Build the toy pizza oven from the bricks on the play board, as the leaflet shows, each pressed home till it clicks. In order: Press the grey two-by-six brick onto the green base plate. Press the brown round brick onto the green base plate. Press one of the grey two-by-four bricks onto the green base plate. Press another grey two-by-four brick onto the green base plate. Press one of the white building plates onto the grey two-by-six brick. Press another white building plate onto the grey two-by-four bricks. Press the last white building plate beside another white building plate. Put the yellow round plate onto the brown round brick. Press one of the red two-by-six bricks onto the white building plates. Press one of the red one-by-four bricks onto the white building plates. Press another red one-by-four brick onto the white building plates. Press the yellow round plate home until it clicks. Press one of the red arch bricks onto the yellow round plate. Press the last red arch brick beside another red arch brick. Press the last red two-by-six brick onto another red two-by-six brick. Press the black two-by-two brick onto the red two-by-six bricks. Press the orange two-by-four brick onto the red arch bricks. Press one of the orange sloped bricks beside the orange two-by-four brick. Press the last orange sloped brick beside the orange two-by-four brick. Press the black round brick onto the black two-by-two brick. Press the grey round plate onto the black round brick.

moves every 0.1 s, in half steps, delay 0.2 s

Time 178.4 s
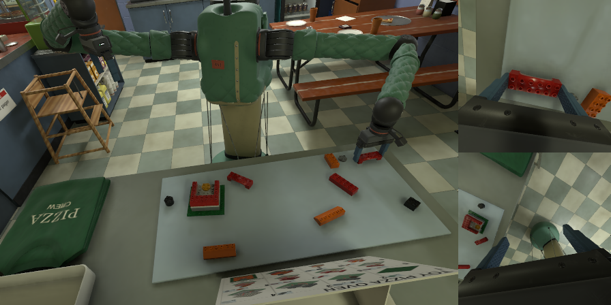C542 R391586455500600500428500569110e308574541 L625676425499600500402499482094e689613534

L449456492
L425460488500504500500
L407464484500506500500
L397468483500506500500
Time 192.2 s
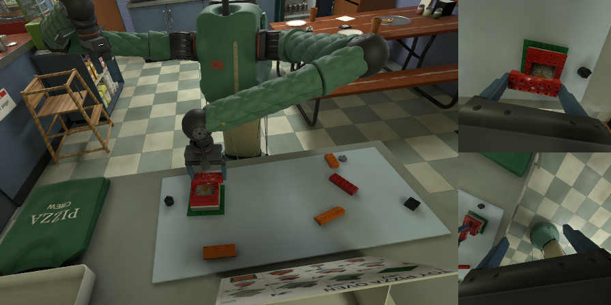C542 R390587455500600500428500569110e308574541 L472653388500600500400500504094e592571424

L493506497
L498502500
hold
hold
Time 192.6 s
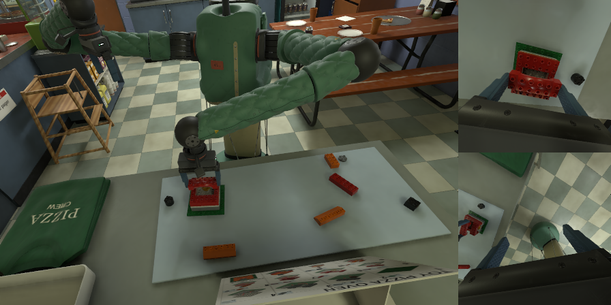C542 R390586455500600500428500569110e308574541 L468656385501600500400501501094e587573422

hold
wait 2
L504512503500500502500
L503528505500502502500
L503530507
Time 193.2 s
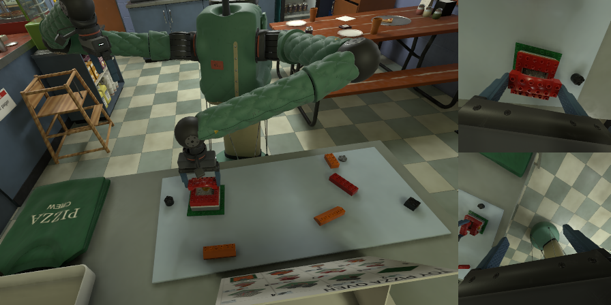C542 R390587455500600500428500569110e308574541 L468656385500600500400500501094e586573422

L503522507
L501514504
L502508502
L502502502
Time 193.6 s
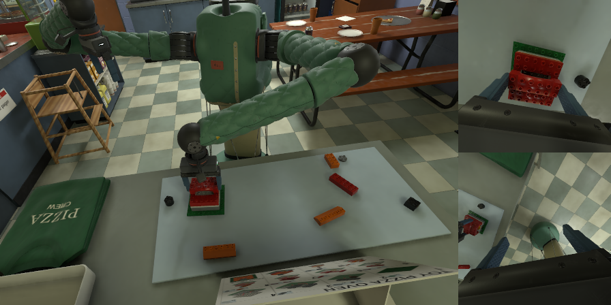C542 R390587455500600500428500569110e308574541 L468662386500600500400500502094e587576421

L504502503
hold
hold
L504512503
L504524503
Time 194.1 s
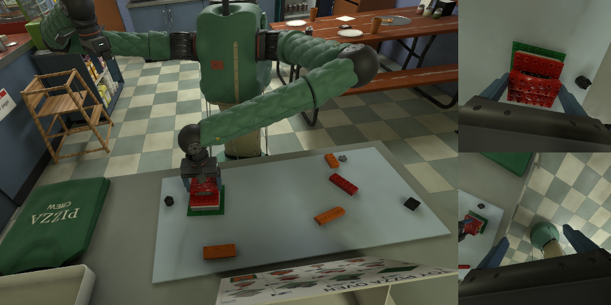C542 R390586456500600500428500569110e308574541 L468663386500600500400500501094e587577421

L504528503e487518493
L504532503
L504534503
L504532503
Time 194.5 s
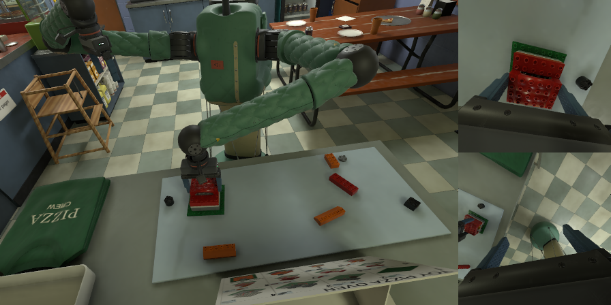C542 R390586456500600500428500569110e308574541 L468664386500600500400500501094e586577421

L504516503
L504502503
L504498503
hold
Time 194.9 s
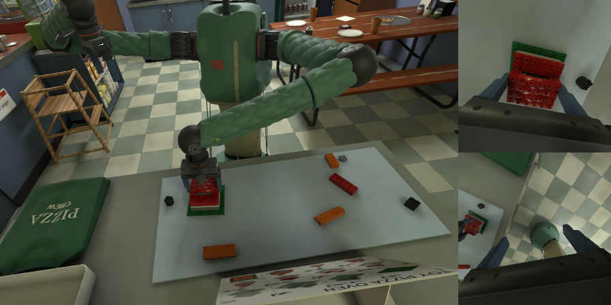C542 R390587455500600500428500569110e308574541 L468664386500600500400500501094e586577421

hold
hold
L504498503500500500511
hold
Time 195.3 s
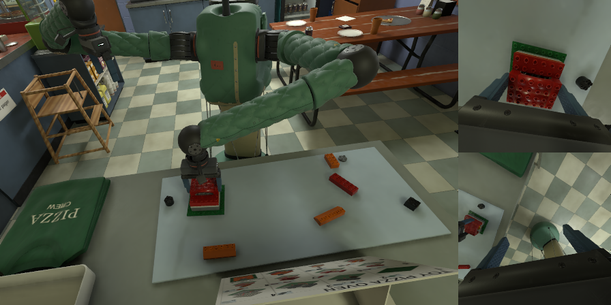C542 R390587455500600500428500569110e308574541 L468664386500600500400500501094e587577421

hold
hold
hold
hold
L502476502500502502500
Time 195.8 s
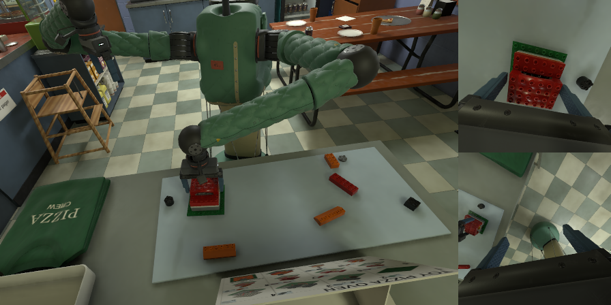C542 R390586455500600500428500569110e308574541 L468664386500600500400500501105e587577421

L502454502500506502500e494486501
L504428501500514500500e497472506
L506412501500522500500e495472505
L520402504500526500500e512472510
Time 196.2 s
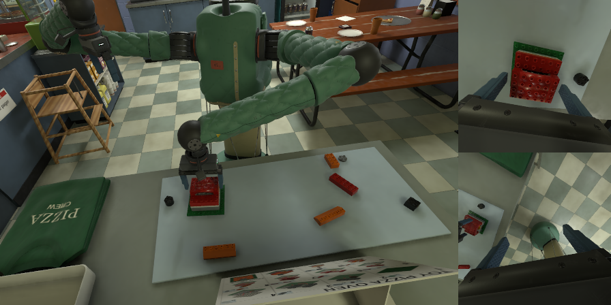C542 R390586455500600500428500569110e308574541 L468658386499600500400499504105e587575422

L538404503500528500505e528472515
L568424505500528500500e553484520
L594454508500530500500e573500524
L609482507500530500500e584512528
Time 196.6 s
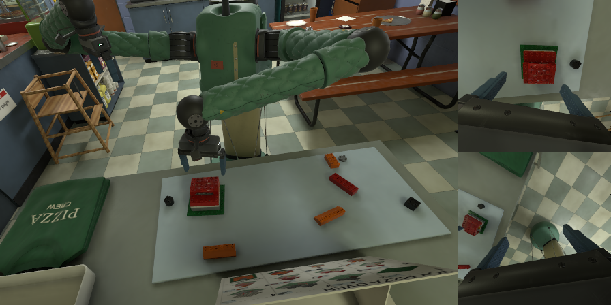C542 R390587455500600500428500569110e308574541 L472641386499600500402499521110e592567425

L613500507500528500500e584522530
L608512508502528498500e580530529
L608518508502530498500e579528533
L606522508500528500500
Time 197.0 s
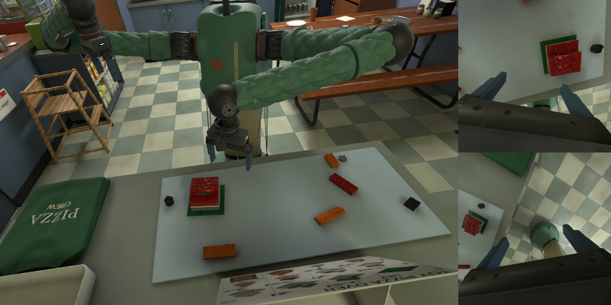C542 R390586456500600500428500569110e308574541 L495636388499600500410499543110e611568432

L608526508500528500500
L610528509500530500500e575536543
L607530506500528498500e569530544
L609532506500528498500e570532548
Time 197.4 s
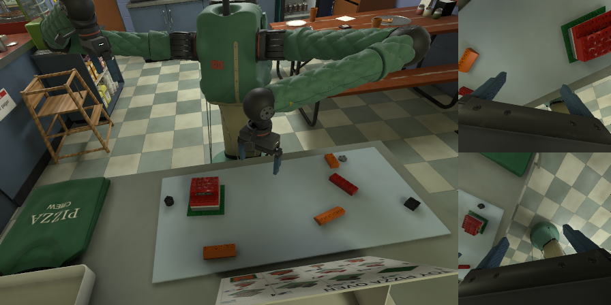C542 R390586456500600500428500569110e308574542 L517641389499600500421499561110e630574442

L607532506500530500500e566536549
L602532507500528500500e562532550
L604534508500526498500
L602536507500516498500
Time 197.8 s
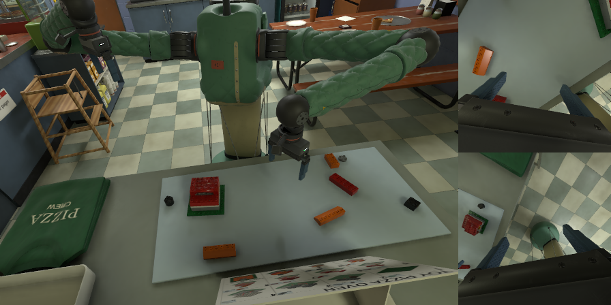C542 R390586455500600500428500569110e308574541 L537647390499600500434499575110e646580453

L600536509500506500500
L602538509e550530556
L604538508e544526555
L602538507e539526552
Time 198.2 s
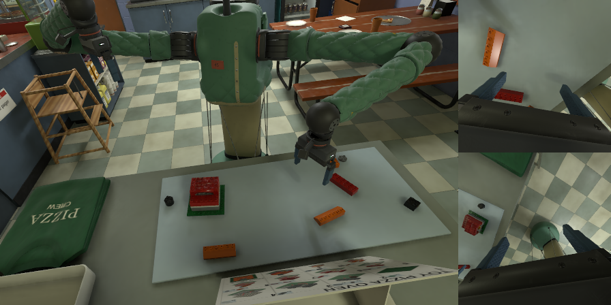C542 R390586455500600500428500569110e308574541 L561656391499600501444499583110e660587466

L596540508e537528552
L582534507e529524542
L566530506e519516530
L542518504
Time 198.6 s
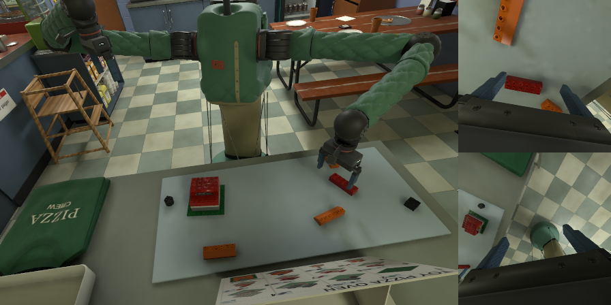C542 R391586455500600500428500569110e308574541 L582665393499600501444499583110e670593480

L526512503
L512506502
hold
hold
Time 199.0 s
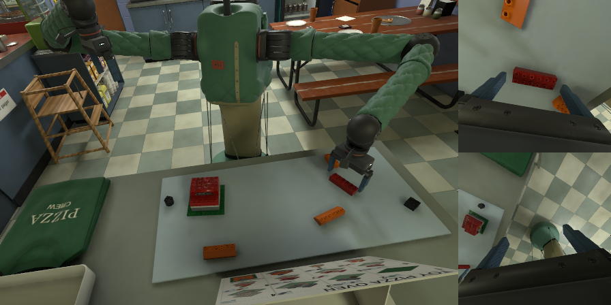C542 R391586455500600500428500569110e308574541 L590670393499600501444499583110e674596486

L498496502
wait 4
L497496504
L495496503
hold
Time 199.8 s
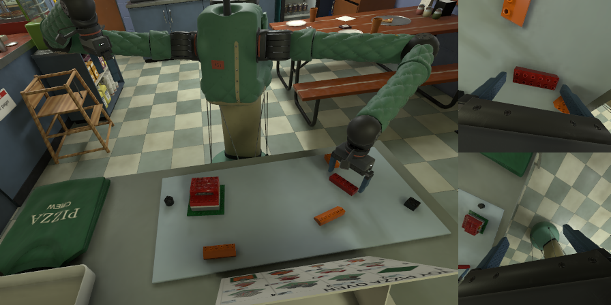C542 R391586455500600500428500569110e308574541 L590670393500600501444499583110e674596486

L498496502
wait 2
L499506504498500500500
L499516504
L499522504
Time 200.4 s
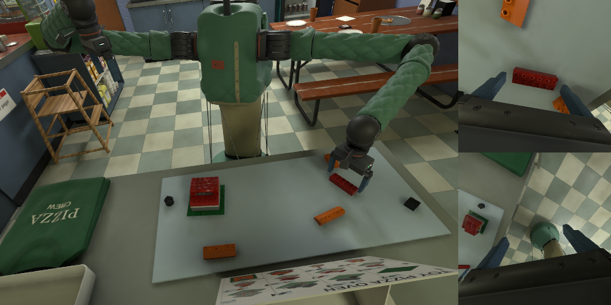C542 R391586455500600500428500569110e308574541 L590670393500600501444499583110e674596486

L500520502
L499516504
L499510504
hold
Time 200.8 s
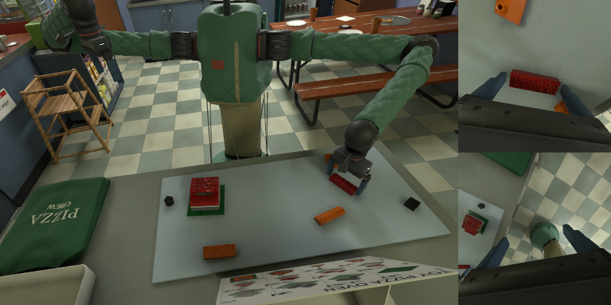C542 R391586455500600500428500569110e308574541 L590674393500600500444500583110e674597486

hold
L498496502500500500460
L498496502500500500460
L500496502500500500460
L500496502498500500460
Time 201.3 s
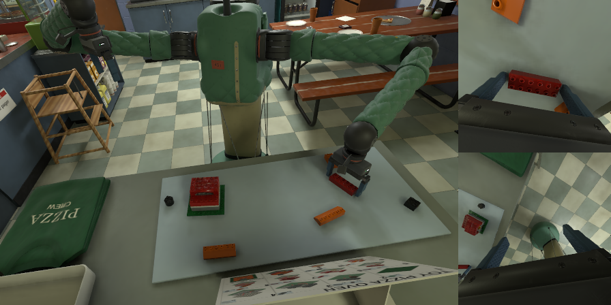C542 R391586455500600500428500569110e308574541 L590676394500600500444500583110e674598486

L500496502498500500490
L500496502500500500490
L500496502500500500490
hold
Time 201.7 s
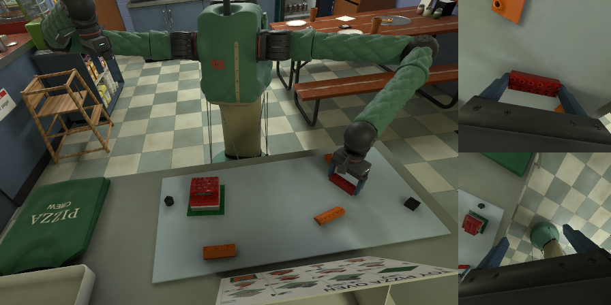C542 R391586455500600500428500569110e308574541 L590676394500600499444500583094e674598486

hold
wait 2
L484484499500496500500
L466470498500492500500
L442464495500484498500
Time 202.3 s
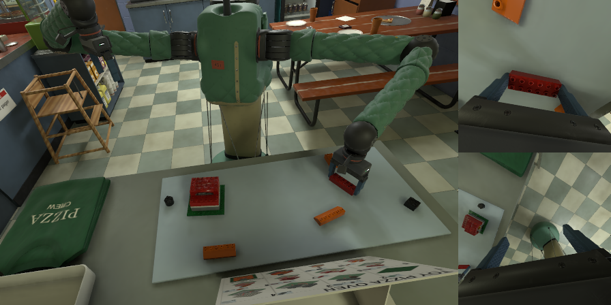C542 R391586455500600500428500569110e308574541 L590676394500600499444500583094e674598486

L424464492500476498500e461474438
L406464490500470500500e449470425
L398466489500468500500e442472420
L394468490500468500500e435476416
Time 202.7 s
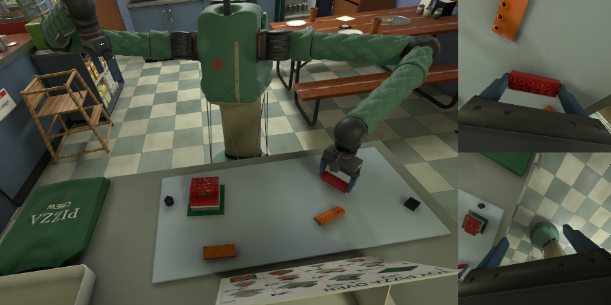C542 R391586455500600500428500569110e308574541 L579670392501600500435501576094e669595478

L392470490500466502500e434478420
L394472488500466502500e428476421
L394474488500466502500
L392474488500466500500
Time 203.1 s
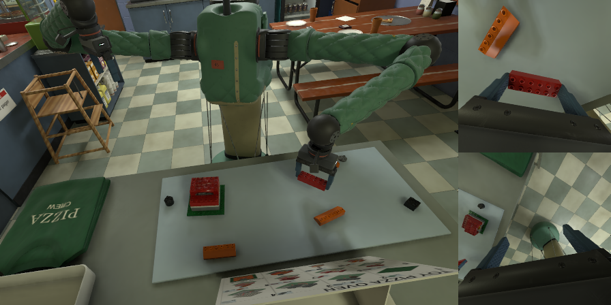C542 R390587455500600500428500569110e308574541 L558664389501600500419500558094e658589464

L392476488500466500500e415480425
L392478488500466500500e410478428
L394478488500466502500e411482434
L394478490500466502500e410484438
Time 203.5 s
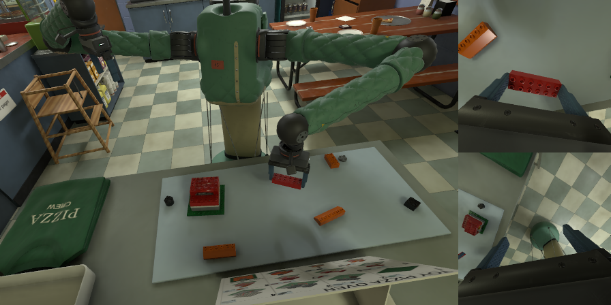C542 R390586455500600500428500569110e308574541 L535659386501600500407501536094e643584449

L394480488500466502500e404486439
L392482488500470500500e401486442
L395484486500478500500
L392484488
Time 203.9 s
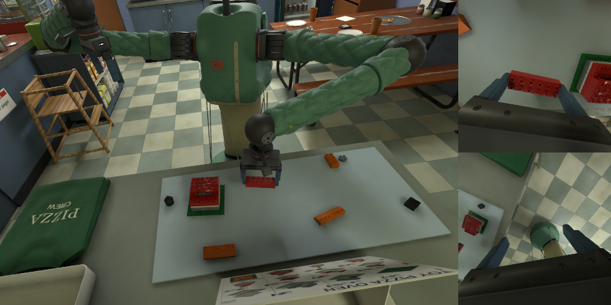C542 R390586455500600500428500569110e308574541 L513656383500600501401500512094e625579437

L394488488498496502500e397498454
L394492488e394498457
L398494489e393504461
L412500491e404510468
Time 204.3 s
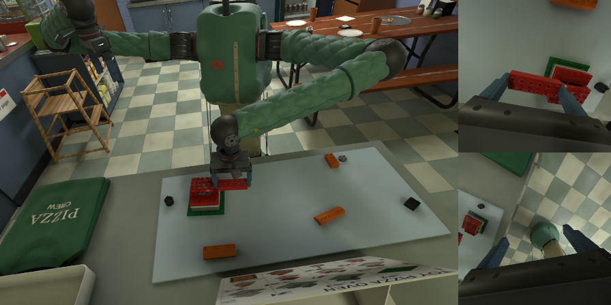C542 R390587455500600500428500569110e308574541 L490653380500600501400500501094e606577427

L430504493
L456506494
L478508498
L492506500
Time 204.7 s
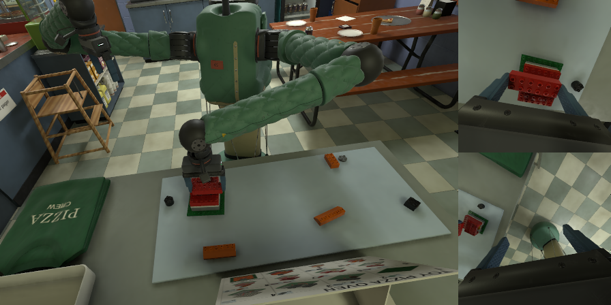C542 R390587455500600500428500569110e308574541 L471653378500600500400500501094e588576422

L498504502500500500500
hold
hold
hold
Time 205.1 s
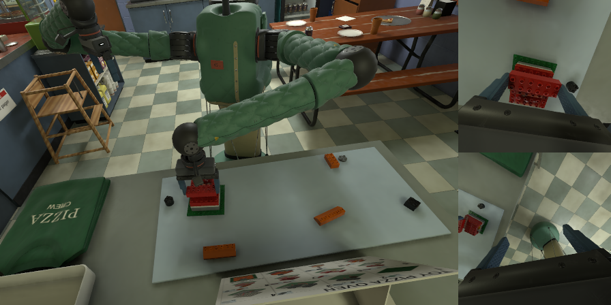C542 R390586455500600500428500569110e308574541 L467655377500600500400500501094e585578421

hold
hold
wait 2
L506498501
hold
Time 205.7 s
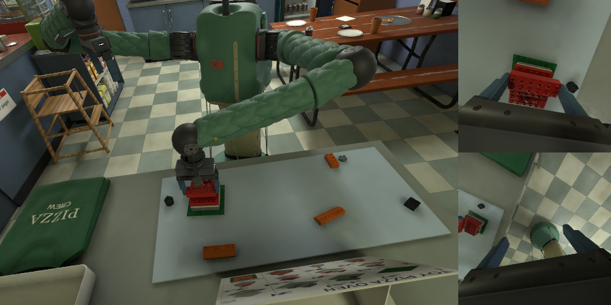C542 R390587455500600500428500569110e308574541 L467655377500600500400500501094e585578420

hold
L504496503
hold
L502498502
L502510502
L504524503
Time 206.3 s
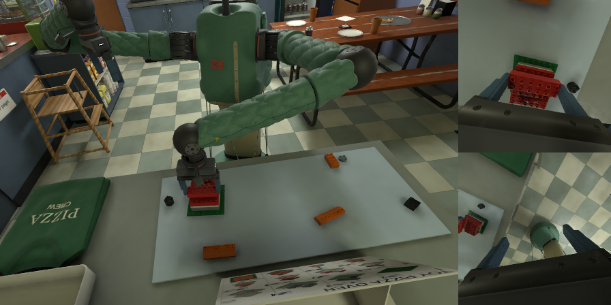C542 R390587455500600500428500569110e308574541 L468656377500600500400500501094e586578421

L506528503
L503524505
L503514505
L503508505
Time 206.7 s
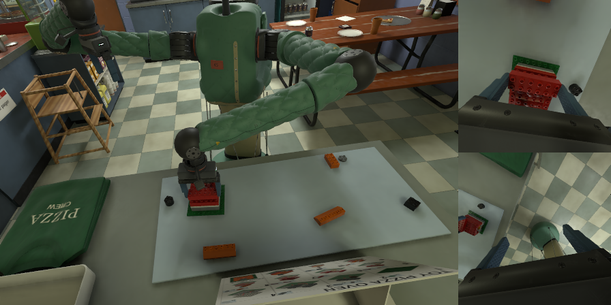C542 R390587456500600500428500569110e308574541 L468659377500600500400500501094e586580420

L502504502e487508495
L502504502e485508495
Le485510495
hold
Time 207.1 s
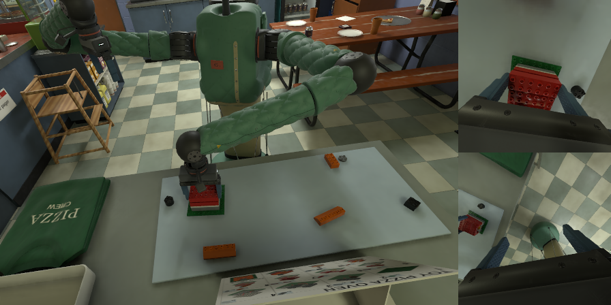C542 R390586456500600500428500569110e308574541 L468662378500600500400500501094e586581420

hold
hold
L500502502
L500500502
L498500502
